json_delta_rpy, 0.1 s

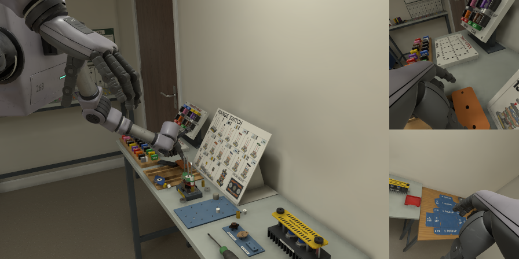R 325 -310 599, 0 0 -100, 100 0 0, 96, tips 15 -12 123, 26 105 124, 5 106 125, -16 106 122, -40 102 103. L 276 689 50, 32 20 -93, 59 -81 2, 70, tips 15 11 123, 26 -103 125, 5 -43 74, -11 -40 66, -27 -37 59. Base. Camera 554 -887 752, -12 94 -33, 99 11 -4

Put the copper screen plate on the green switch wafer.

{}
